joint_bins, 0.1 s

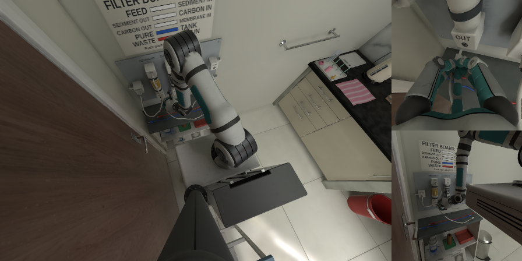R joints -16 57 123 -18 -59 164, 582 221 184, 71 48 -52, -25 -51 -82, 6, tips 0 -10 146, 10 -4 146, 7 8 146, -5 11 146, -12 -5 146. Torso joints 893. Base. Camera -4 170 1013, 34 -12 -93, -31 -95 0

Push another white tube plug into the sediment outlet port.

128 127 126 127 132 130 0 128 128 128 128 128 128 128 128 128 128 128 128 128 128 128 128 128 128 128
